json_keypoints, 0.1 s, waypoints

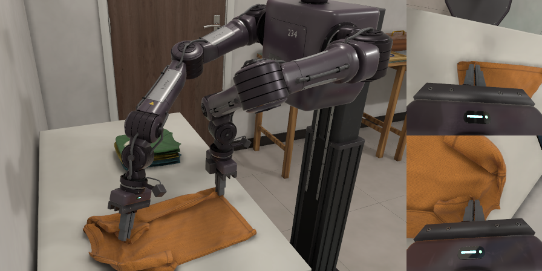R 641 85 31, 30 24 -92, 77 51 39, 3. L 323 2 28, 0 0 -100, -2 100 0, 3. Base. Camera 774 839 685, -38 -81 -44, -91 42 1
{"right": {"points": [604.4, 56.3, 141.9, 632.0, 79.7, 26.9, 649.3, 91.3, 35.6]}, "left": {"points": [323.4, 2.4, 147.7, 323.0, 13.3, 27.7, 323.4, -9.5, 27.8]}, "base": [0.0, 0.0, 0.000]}

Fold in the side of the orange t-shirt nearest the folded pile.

{"right": {"points": [604.6, 57.0, 142.1, 628.2, 77.0, 25.0, 653.1, 93.9, 37.5]}, "left": {"points": [323.2, 1.8, 147.7, 322.8, 18.3, 27.7, 323.6, -14.5, 27.7]}, "base": [-0.4, -0.1, 0.000]}
